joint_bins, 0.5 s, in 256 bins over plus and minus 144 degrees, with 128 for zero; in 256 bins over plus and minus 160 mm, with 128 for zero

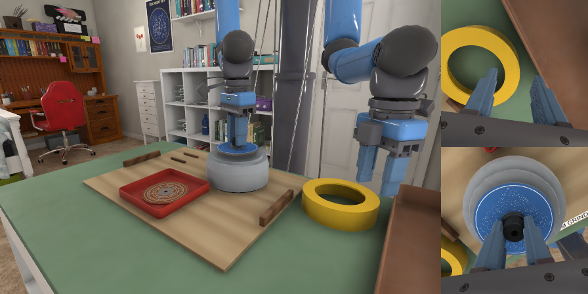R joints -42 19 77 0 -96 -117, 430 104 125, 0 0 -100, -36 -93 0, 27. L joints 31 7 88 0 -95 -69, 423 421 95, 0 -1 -100, 62 79 0, 46. Torso joints 818. Base. Camera 905 463 295, -71 -63 -31, -65 76 -2

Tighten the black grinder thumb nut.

128 128 128 128 128 180 0 128 128 128 128 128 128 125 128 128 128 128
